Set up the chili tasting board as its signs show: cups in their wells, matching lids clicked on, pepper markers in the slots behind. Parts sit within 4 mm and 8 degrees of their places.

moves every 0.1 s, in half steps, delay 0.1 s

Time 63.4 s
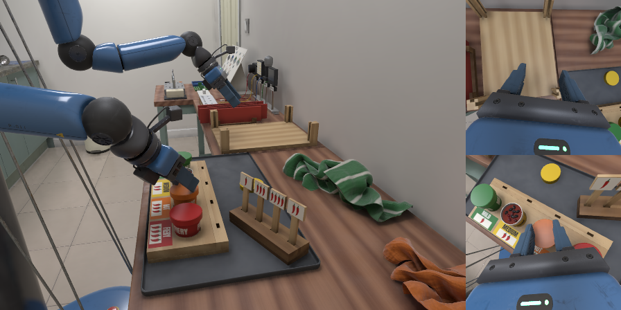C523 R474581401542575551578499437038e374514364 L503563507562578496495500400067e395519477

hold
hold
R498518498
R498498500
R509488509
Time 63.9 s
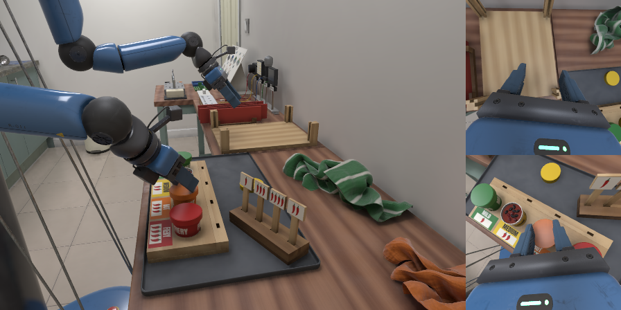C523 R474581401542575551578499437038e374514364 L504563507562578496495500400067e395520477

R522480518498502502534
R540490534498504500500
R560504552498504500500
R575516562498504502500
R582524563498506502500
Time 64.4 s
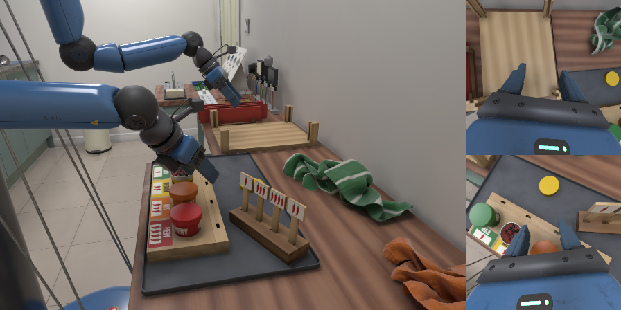C523 R483580408541577549577500436058e383517361 L504563507562579496495500400067e395520477

R582528563
R580528564500506500500
R575524560498506500500
R566520553498504500500
R549516539
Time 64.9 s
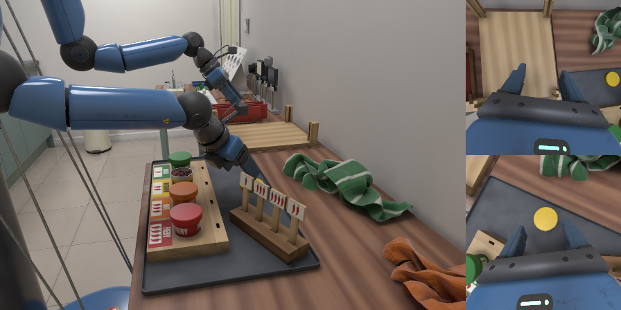C523 R505587426542578545573500432072e409520368 L505564507562579497495500400067e395520477

R531512525500502502500
R515506510
R504500504
hold
hold
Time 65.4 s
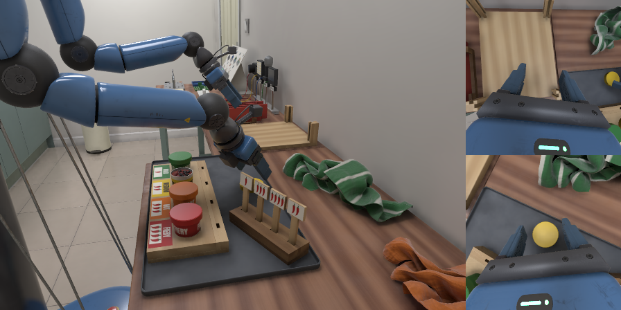C523 R513590432542579545572500431072e419519373 L504564507562579496495500400067e395520477

hold
hold
R498516500
R498532498500500500497
R500536498
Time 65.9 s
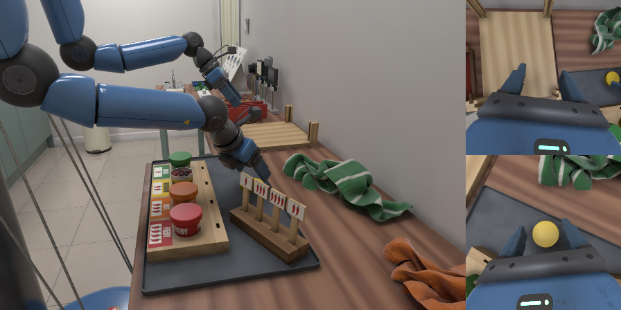C523 R513592432542579545572500431072e420519373 L504563507562579496495500400067e395520477

R500532500
R498520500
hold
R500500500
R500500500500500500497
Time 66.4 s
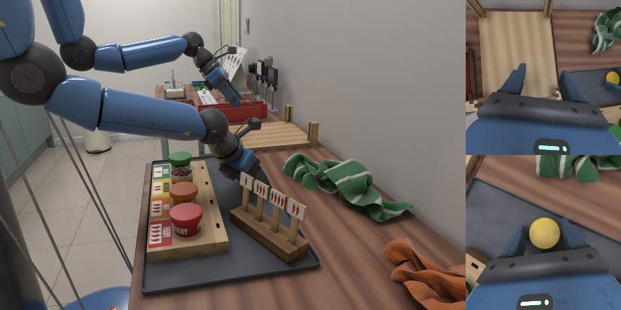C523 R513598432542579545572500431069e422519374 L504563507562579496495500400067e395520477

hold
R500500500500500500497
hold
R500498500500500500497
hold
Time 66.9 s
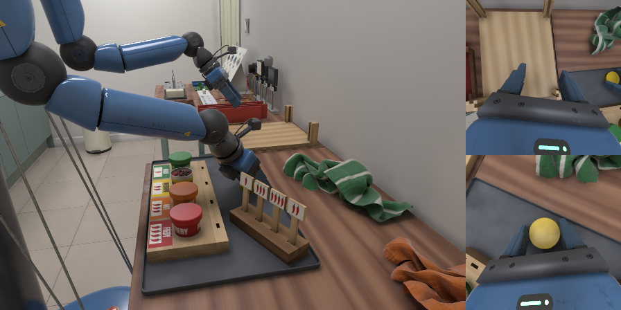C523 R513598432542579545572500431063e422519374 L504563507562579496495500400067e395520477

R500500498500500500497
hold
hold
hold
R496482500
R488464499
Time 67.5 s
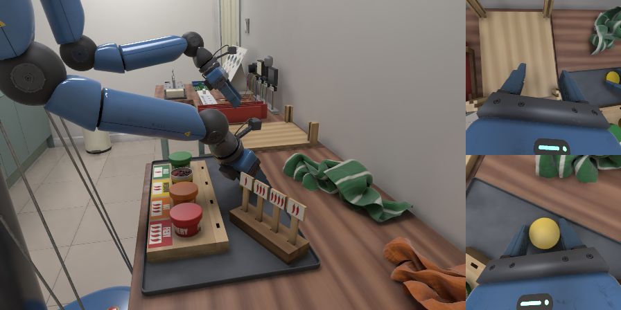C523 R513598432542579545572500431061e422519374 L504563507562579496495500400067e395520477

R463452492500498500500
R434446487500496500500
R416448483500494498500
R405456480500492500500
R399462479500494500500
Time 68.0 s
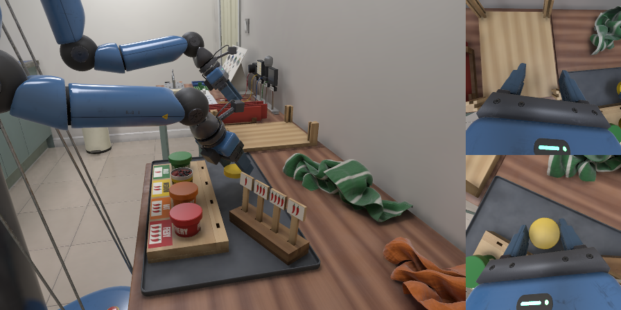C523 R500585429542579545574500433061e407520367 L504564507562579496495500400067e395520477

R399468481500494500500
R405478482500494500500
R414488484
R438504489502498500500
R467516496
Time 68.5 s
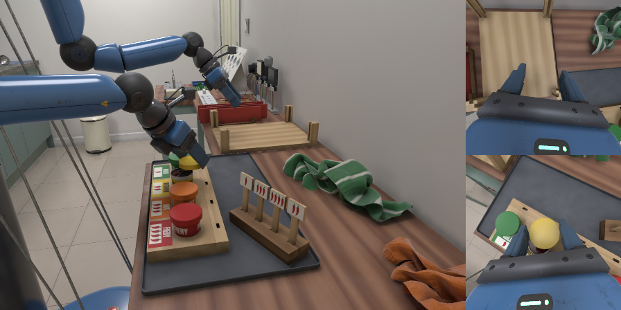C523 R474578424539579547577499436061e386516353 L504563507562579496495500400067e395520477

R488514499500498502500
hold
hold
R500500500
hold
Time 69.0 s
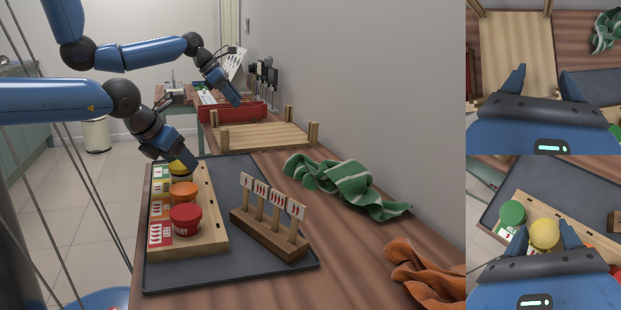C523 R470580424538579548578500437061e384516350 L504564507562579496495500400067e395520477

R500506498
R500512500
R502514500
R502514500
R500508500
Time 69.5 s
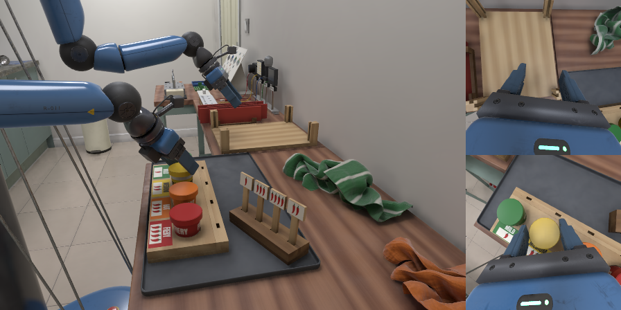C523 R470582423538579548578500437061e384516351 L504563507562579496495500400067e395520477

R498504500
hold
hold
R500500500500500500508
hold
hold
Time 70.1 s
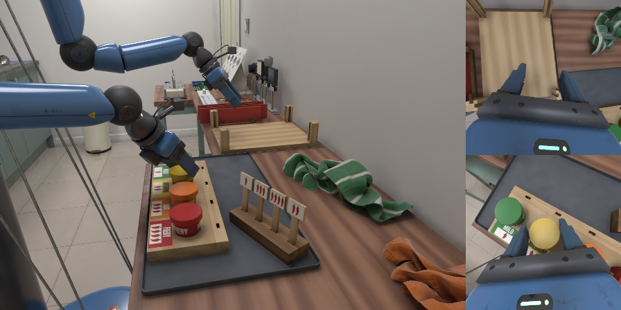C523 R470583423538579548578500437061e384516351 L504563507562579496495500400067e395520477

hold
R500496500
R500484500
R498476500
R498482500
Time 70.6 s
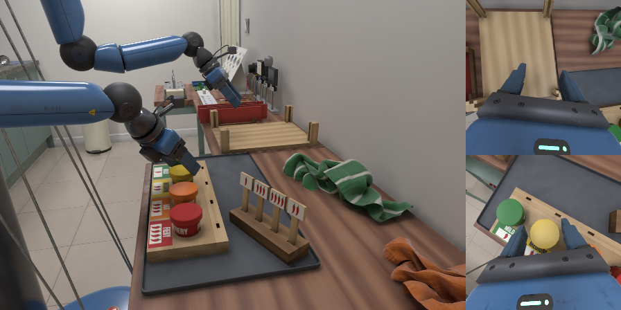C523 R470581424538579548578500437069e384516351 L504564507562579496495500400067e395520477

hold
hold
R502500500500500500469
hold
hold
hold
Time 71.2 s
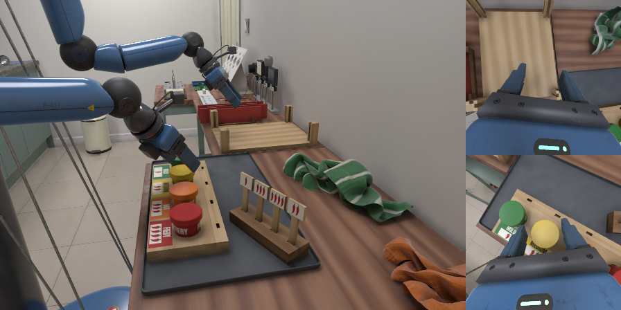C523 R470580424538579548578500437068e384516350 L504564507562579496495500400067e395520477

hold
hold
hold
R500508500
R500516500
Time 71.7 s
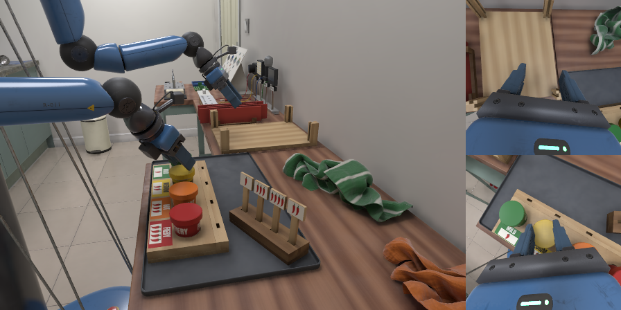C523 R470580424538579548578500437038e384516350 L504563507562579496495500400067e395520477

R500520500
R498526498
R498534498
R498540498
R498540498
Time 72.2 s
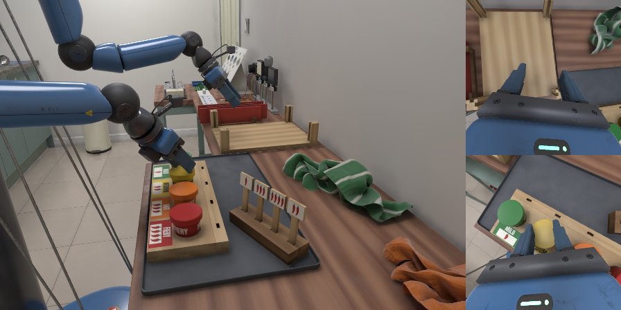C523 R470581424540577549578500437038e384516351 L504563507562578497495500400067e395519477

hold
hold
hold
R498518498
R500498498494500505494
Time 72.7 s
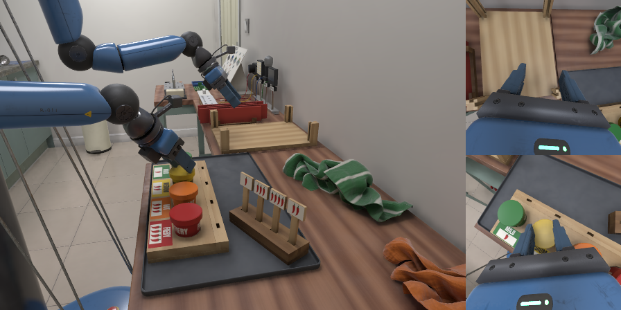C523 R470581424540577550578500437038e384516351 L504563507562578496495500400067e395520477

R502482498494498505500
R507468493494494505500
R512466485489486507500
R519472476485480510500
R525480469481476512500
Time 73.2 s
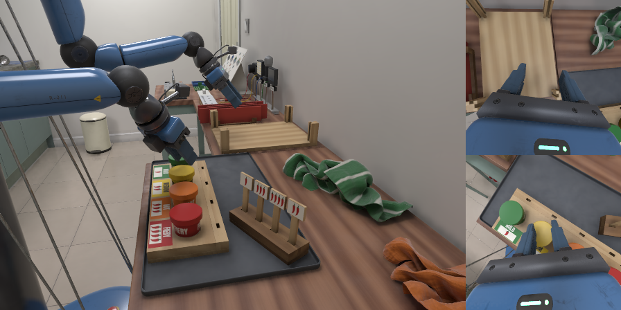C523 R472576422534582546581500442032e384516353 L505563507562579496495500400067e395520477

R529488469477474513500
R531492468477474513500
R530494466477474513500
R530494464475474509500
R528496465475474507500
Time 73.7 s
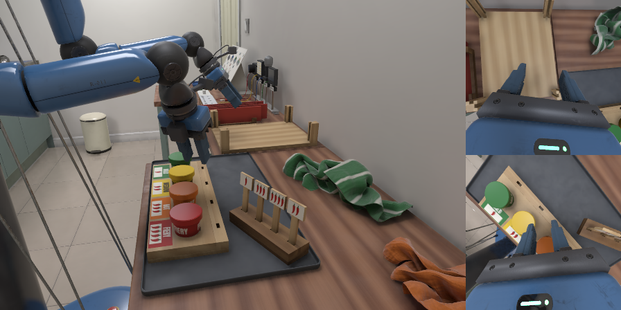C523 R479572413514593535593500463032e397520363 L505564507562579496495500400067e395520477

R528496465477476507500
R530496464477476507500
R532494464474474505500
R532494464474474503500
R532494464474474501500
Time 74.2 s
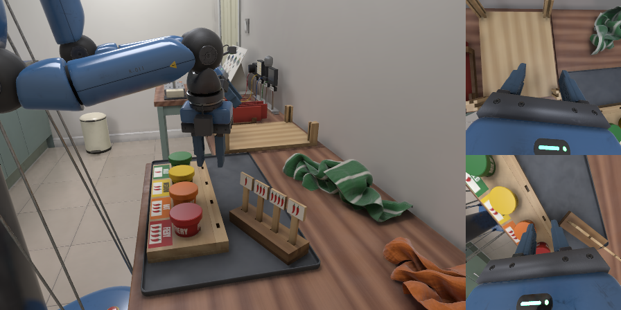C523 R488571402501599512599500489032e411520368 L504563507562579496495500400067e395520477

R532494464474474501500
R534494466474474499500
R534494466476476499500
R534494464475476497500
R536494464475474495500
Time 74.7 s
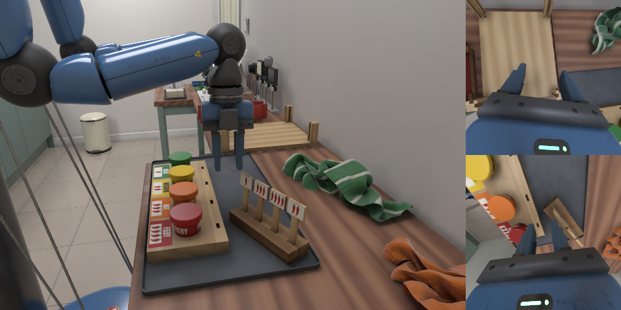C523 R498569392501599488599500513032e421519372 L504563507562579496495500400067e395520477

R536492466475474495500
R536492466475474493500
R538492465475474491500
R538492465477474491500
R536494466479474490500
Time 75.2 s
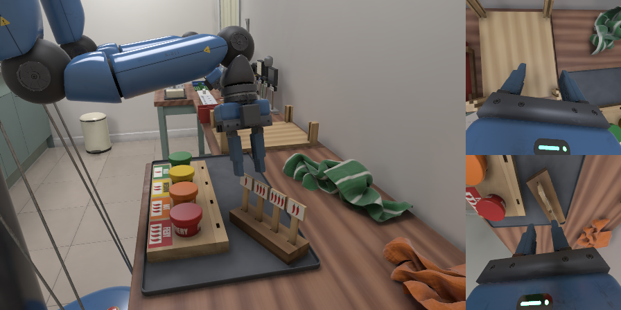C523 R508568383513593467593500538032e426518374 L504563507562579496495500400067e395520477

R537494468479474488500
R537496470478476486500
R533498472481478488500
R524502479487484491500
R515506488493490493500
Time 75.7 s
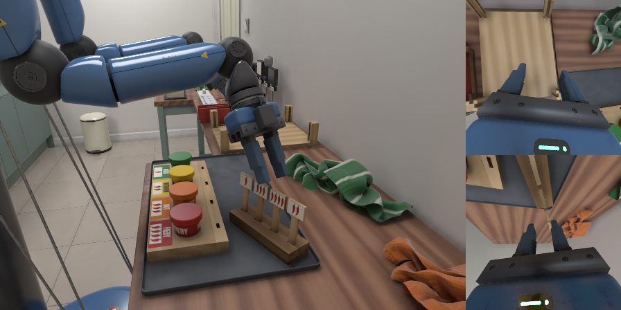C523 R518567374531584455582501558032e425518373 L504563507562579496495500400067e395520477

R508506495
R502502498
R500500500498500500500
hold
R498498500500500500500
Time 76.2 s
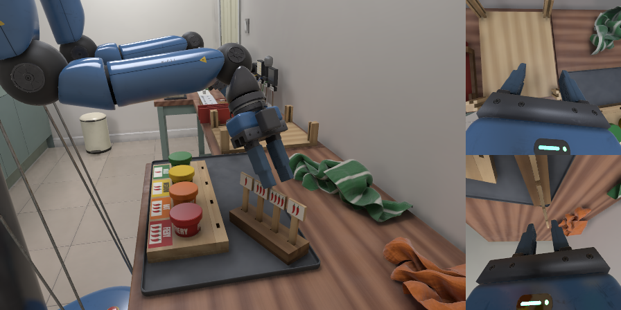C523 R519568373534582454580500560032e424518373 L504563507562579496495500400067e395520477

hold
hold
R500510500
R500522500
R502528500
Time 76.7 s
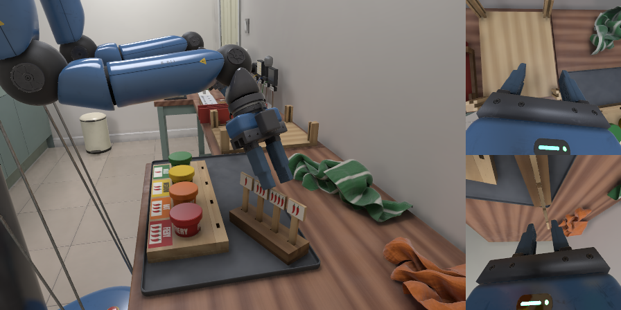C523 R519569373534582454580500560032e424518373 L504563507562579496495500400067e395520477

R500530500500500500490
R500528500
R500522500
R500512500
hold
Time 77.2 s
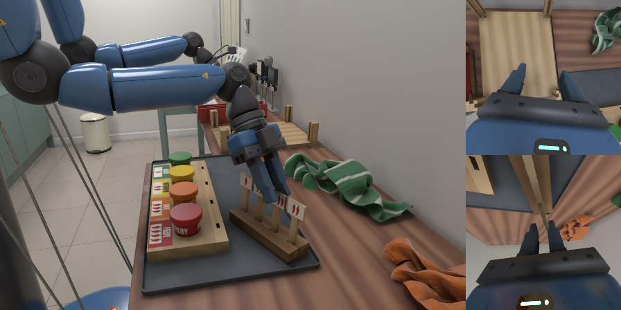C523 R520576373534582454580500560022e425518373 L504564507562579496495500400067e395520477

hold
R500500500500500500478
hold
hold
hold
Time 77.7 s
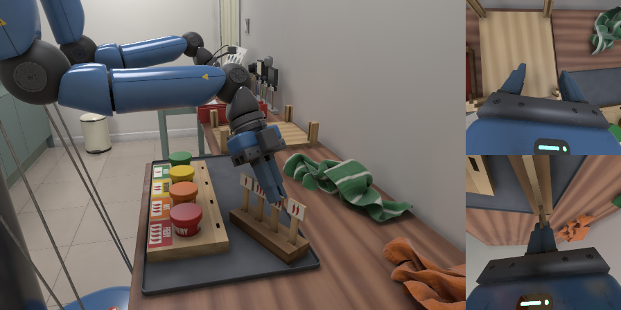C523 R520577373534582454580500560004e425518373 L504563507562579496495500400067e395520477

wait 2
R500482500
R496466498
R481454496500506500500
R463450492500514500500
R443470496500522500500
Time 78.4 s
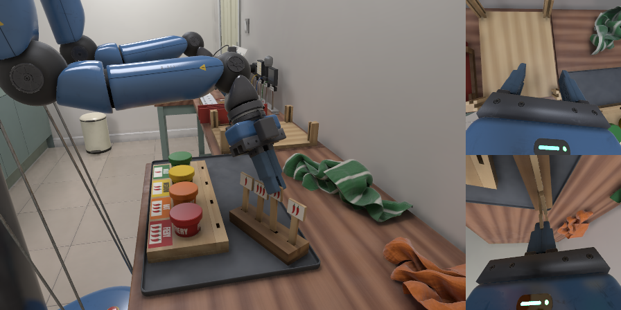C523 R518570373534582454581500559004e423519373 L504564507562579496495500400067e395520477

R430498504500530500500
R429510512500534500500
R436510517500532500500
R442512519498530502500
R449514516500528502500
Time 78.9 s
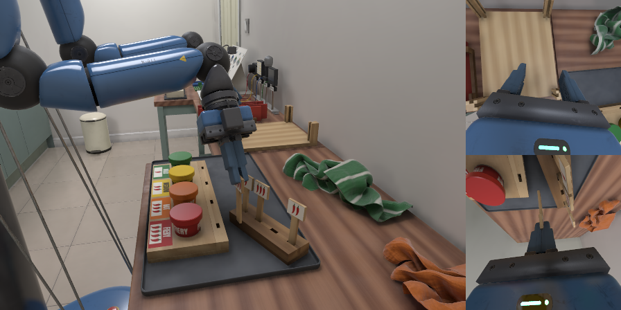C523 R501568375521582447593499536004e416520371 L504563507562579496495500400067e395520477

R463512512500522500500
R475512507500514500500
R488508503
R496502500
hold
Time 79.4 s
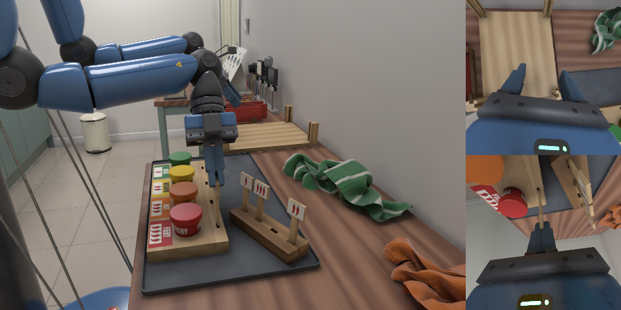C523 R492571377511582443598500519004e415520372 L504563507562579496495500400067e395520477

hold
R500504500
R500510502
R500514502
R500518500
R500520500
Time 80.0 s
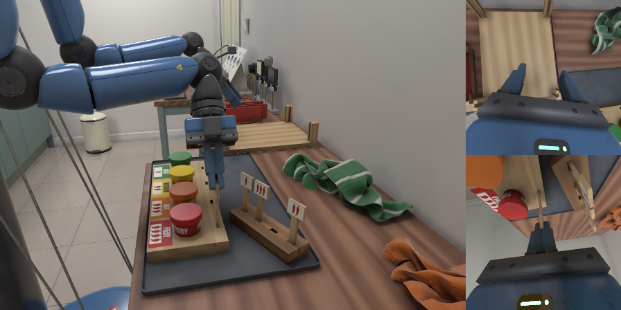C523 R492573378511582444598500519004e416520372 L504564507562579496495500400067e395520477

R500518500
R500510500
hold
hold
hold
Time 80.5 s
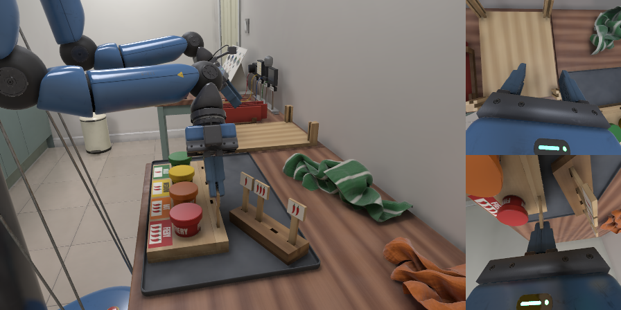C523 R492577378511582444598500519004e416520372 L504564507562579496495500400067e395520477

R500500500500500500528
hold
hold
hold
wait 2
R498490500
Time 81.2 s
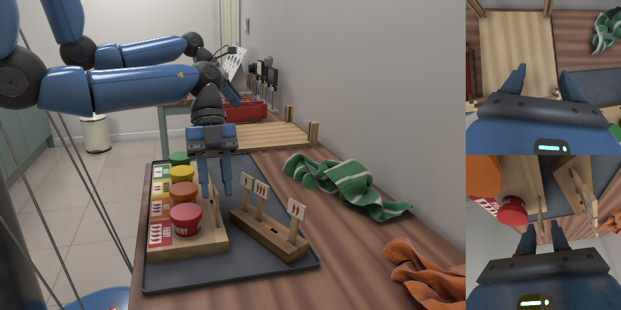C523 R492577378511582444598500519032e416520372 L504564507562579496495500400067e395520477

R498472500
R506462501504494502500
R514464502512484503500
R523474504517478504500
R527488505519474506500
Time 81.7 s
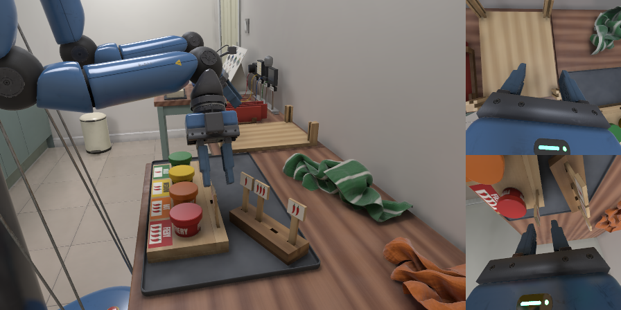C523 R493570378514584448597500525032e415520371 L504564507562579496495500400067e395520477

R535498508521472508500
R544502511521470510500
R552502514519472510500
R554502516517474510500
R548498515515478508500
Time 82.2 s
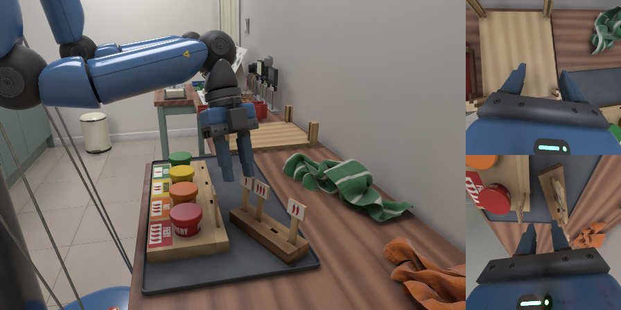C523 R504569381517594469587500549032e419519371 L504563507562579496495500400067e395520477

R535498510511484507500
R521498504506492503500
R506498501
hold
R498500500
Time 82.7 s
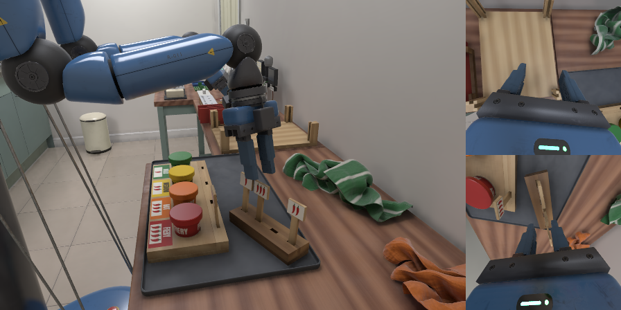C523 R512569383515597480580500560032e426518373 L505564507562579496495500400067e395520477

hold
R500506500
R500516500
R500524500
R498530500
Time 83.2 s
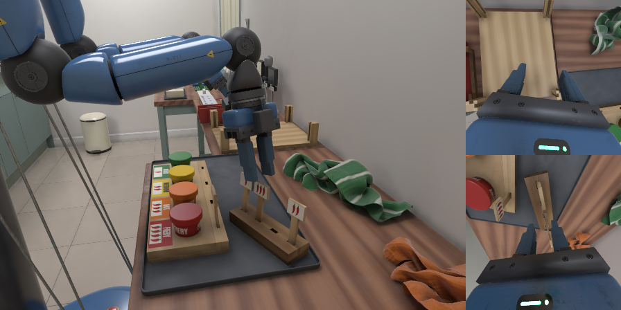C523 R512570383516597479580500560032e426518373 L504564507562579496495500400067e395520477

R500530500500498500490
R500526500
R500516500
hold
hold
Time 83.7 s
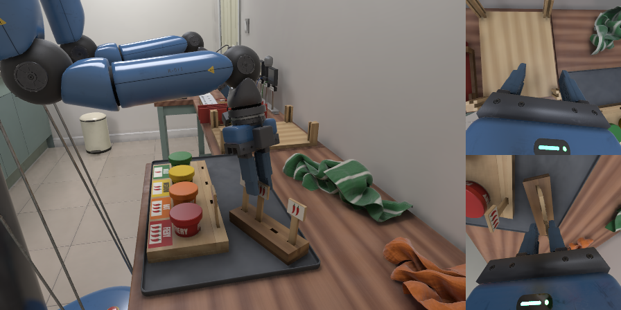C523 R512577383516597479580500560022e426518373 L504563507562579496495500400067e395520477

R498500500500500500478
hold
hold
hold
hold
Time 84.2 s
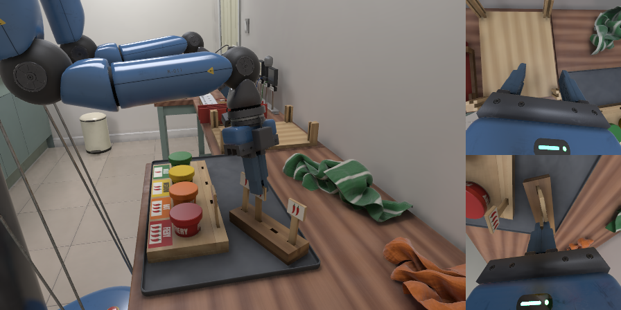C523 R512578383516597479580500560004e426518373 L504564507562579496495500400067e395520477

hold
R500480500
R498460498500502500500
R485456488500510500500
R466462482500518500500
R450478502500526500500
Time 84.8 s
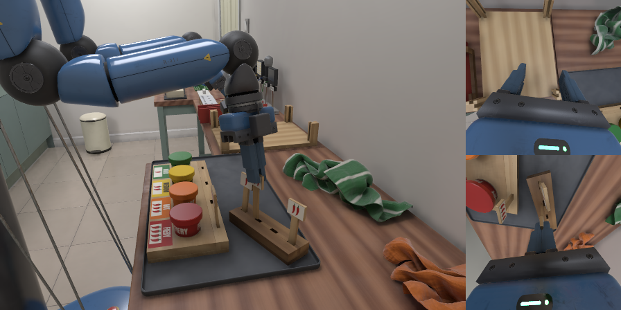C523 R510570381515597479583500556004e425518372 L505564507562579496495500400067e395520477

R441494529498530500500
R443502551498530500500
R446504560500528500500
R449506562502526502500
R450508560502526502500
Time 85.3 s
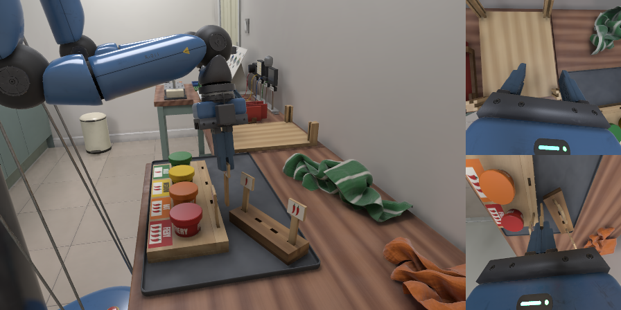C523 R496569390510596475594500534004e418519372 L504563507562579496495500400067e395520477

R463510546500520500500
R475514529500512500500
R487510513
hold
hold
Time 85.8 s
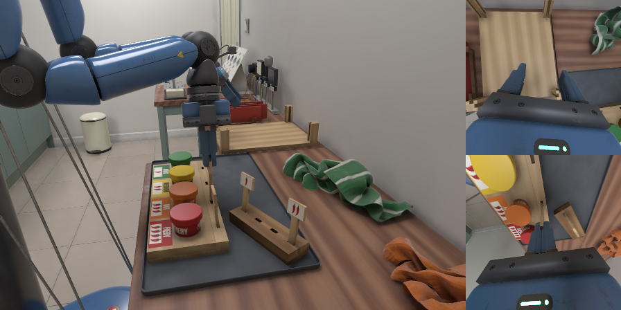C523 R487571401505597474598500520004e417520373 L504563507562579496495500400067e395520477

hold
R500504502
R500508502
R500512502
R500514500
R500514500
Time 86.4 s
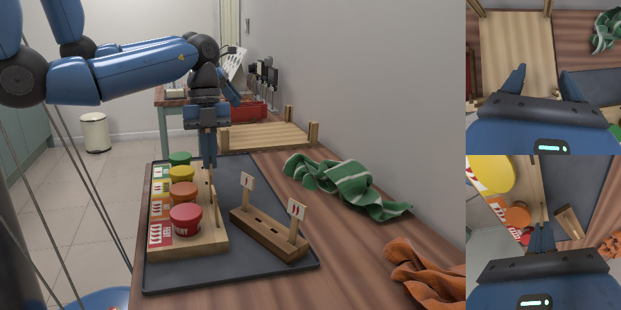C523 R487573401505597474598500520004e417520373 L504564507562579496495500400067e395520477

R500514500
R500514500
R500514500
R498508500500502500500
hold
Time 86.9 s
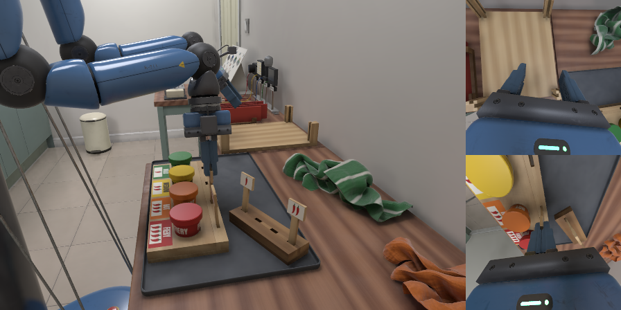C523 R487577401505597474598500520004e417520373 L504564507562579496495500400067e395520477

R500500500
hold
R500500500500500500528
hold
hold
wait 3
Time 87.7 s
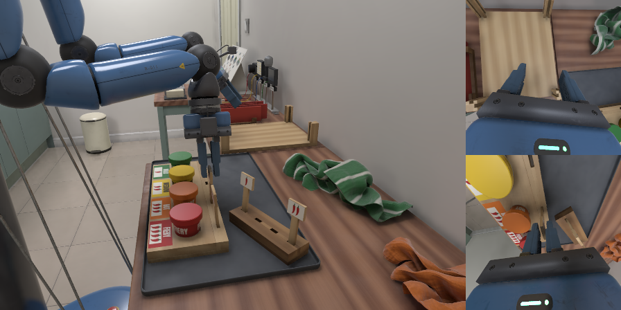C523 R487578402505597474598500519023e417520373 L504564507562579496495500400067e395520477

hold
hold
R500496500
R500482500
R504466498500498500500
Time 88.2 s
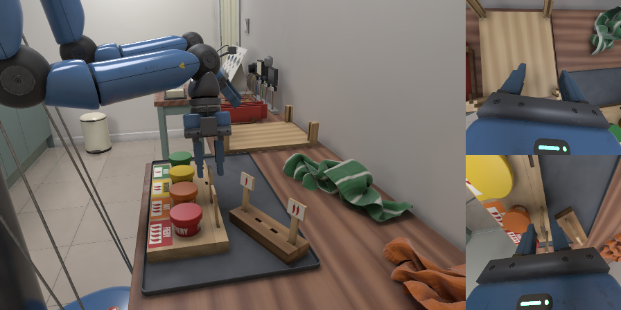C523 R487577402505597474598500519032e417520373 L504564507562579496495500400067e395520477

R516450484502494500500
R533442468502490502500
R553458450502482502500
R567482436504476502500
R575498429504476502500
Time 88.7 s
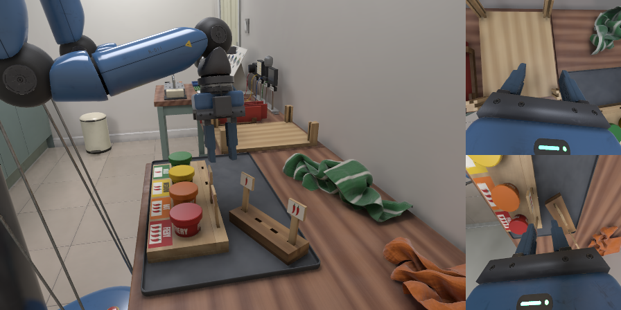C523 R496565393507597477595500530032e419519373 L504563507562579496495500400067e395520477

R574506427504476502500
R575510429504474502500
R573512431504474502500
R569512436502476500500
R562510443502480500500
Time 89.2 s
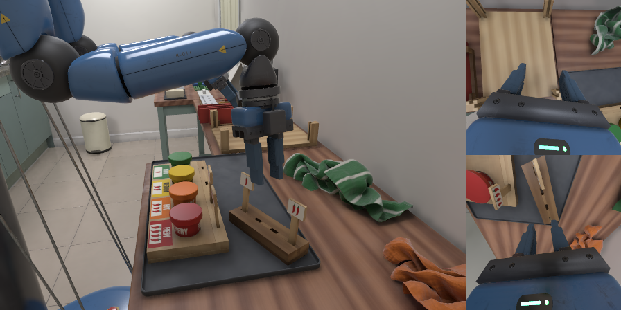C523 R514567375509598483587500549032e431517371 L504563507562579496495500400067e395520477

R545506457502484502500
R529504473502490500500
R513502487
hold
R498498500498500500500
